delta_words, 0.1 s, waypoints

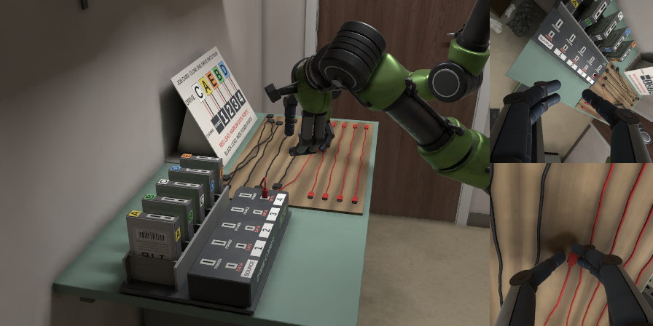R 212 661 1522, 4 100 5, 100 -4 3, 12, tips 0 -17 146, 12 8 148, -12 16 147. L 84 366 878, -19 92 33, -30 -38 88, 32, tips 0 25 146, 12 -24 146, -12 -24 147. Base. Camera 690, -1 43 90, 100 2 0

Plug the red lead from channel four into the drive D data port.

R down 4 near 2 tipaway 0 open 1t500500500i500501498m500500500 L left 1 down 1 away 1 tipaway 0 open 1t500500500i500500500m500500500 B500501500
